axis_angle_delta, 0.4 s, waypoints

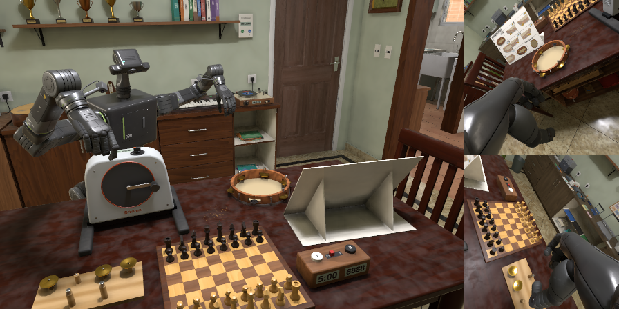R 578 -470 1112, 0 0 -100, 100 0 0, 33, tips 15 13 110, 15 80 111, 6 44 74, -9 40 66, -21 39 60. L 343 381 1011, 1 0 -100, -91 42 -1, 52, tips 15 -14 124, 21 -80 126, 4 -80 125, -13 -81 122, -28 -83 109. Base. Camera 1328 -919 1450, -54 75 -38, 82 58 -2

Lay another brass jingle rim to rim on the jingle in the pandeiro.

right position: 0.0 -0.1 0.0; rotation: 0.34 0.30 -0.89 0.6; gripper: 3.3; thumb: 0.0 0.0 0.0; index: 0.0 0.0 0.0; middle: 0.0 -0.1 0.1; ring: 0.0 0.0 0.0; little: 0.0 0.0 0.0
left position: 0.0 0.0 0.0; rotation: -0.88 -0.47 0.05 0.1; gripper: 5.2; thumb: 0.0 0.0 0.0; index: 0.0 0.0 0.0; ring: 0.0 0.0 0.0; little: 0.0 0.0 0.0
base: -1.9 -9.5 4.4
